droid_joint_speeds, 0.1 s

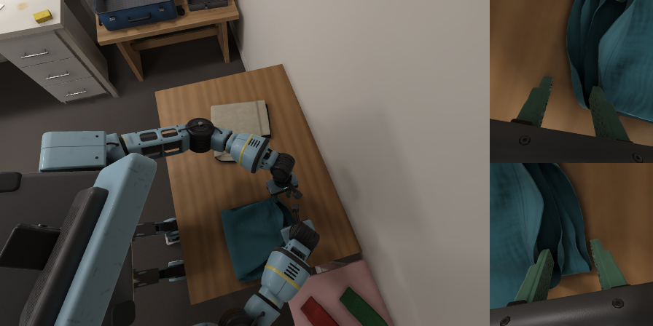R joints 105 8 -89 50 87 -71 -57, 650 -42 828, 9 20 -98, 98 13 11, 45. L joints 96 17 -71 59 80 -77 -44, 639 83 835, 5 -33 -94, -99 -15 0, 45. Torso joints 412. Base. Camera 446 -76 1763, 8 34 -94, 98 -21 0

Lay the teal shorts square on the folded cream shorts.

[0.12, 0.09, -0.13, 0.20, -0.11, 0.28, 0.13, 0.59, 0.05, 0.11, -0.04, 0.26, -0.28, 0.23, 0.10, 0.59, -0.003, 0.000, 0.000, 0.00]
